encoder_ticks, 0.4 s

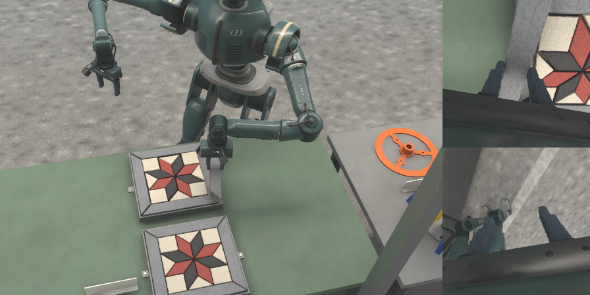R joints 102 86 -111 126 -94 82 -134, 331 -360 152, -1 1 -100, -10 -99 -1, 70. L joints 67 41 -79 107 -108 91 93, 427 160 100, 0 1 -100, 49 -87 -1, 38. Torso joints 427. Base. Camera 1519 650 1584, -60 -26 -76, -46 89 6
3203,3025,789,3479,975,2981,520,70,2810,2519,1152,3266,823,3085,3112,38,427,0,0,2048

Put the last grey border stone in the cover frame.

3203,3026,789,3479,975,2981,520,70,2801,2468,1159,3270,808,3104,3284,25,427,0,0,2048
